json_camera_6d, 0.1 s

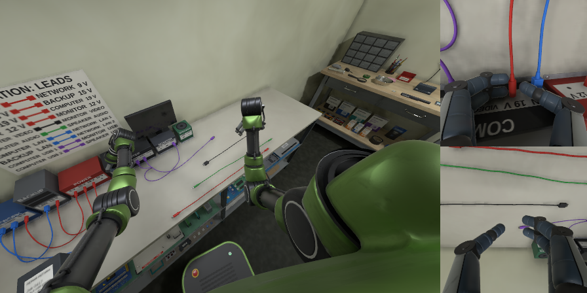R 122 -90 797, -22 46 86, -68 56 -47, 29, tips 0 -23 145, 12 22 146, -12 23 147. L -537 137 816, -12 72 69, -84 30 -45, 16, tips 0 17 129, 12 -16 131, -12 -16 131. Base. Head -24 50. Camera 1601, 0 -64 -77
{"right": {"position": [0.122, -0.090, 0.797], "rotation": [0.697, 0.691, -0.191, -0.684, 0.560, -0.468], "gripper": 0.029, "thumb": [0.000, -0.023, 0.145], "index": [0.012, 0.022, 0.146], "middle": [-0.012, 0.023, 0.147]}, "left": {"position": [-0.537, 0.137, 0.816], "rotation": [0.530, 0.629, -0.569, -0.840, 0.297, -0.454], "gripper": 0.016, "thumb": [0.000, 0.017, 0.129], "index": [0.012, -0.016, 0.131], "middle": [-0.012, -0.016, 0.131]}, "base": [0.000, 0.000, 0.000], "head": [-0.420, 0.874]}

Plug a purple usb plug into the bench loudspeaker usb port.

{"right": {"position": [0.122, -0.090, 0.797], "rotation": [0.697, 0.691, -0.191, -0.684, 0.559, -0.469], "gripper": 0.029, "thumb": [0.000, -0.024, 0.145], "index": [0.012, 0.023, 0.146], "middle": [-0.012, 0.023, 0.146]}, "left": {"position": [-0.535, 0.125, 0.801], "rotation": [0.522, 0.647, -0.556, -0.843, 0.292, -0.452], "gripper": 0.016, "thumb": [0.000, 0.018, 0.130], "index": [0.012, -0.017, 0.131], "middle": [-0.012, -0.016, 0.131]}, "base": [0.000, 0.000, 0.000], "head": [-0.420, 0.874]}
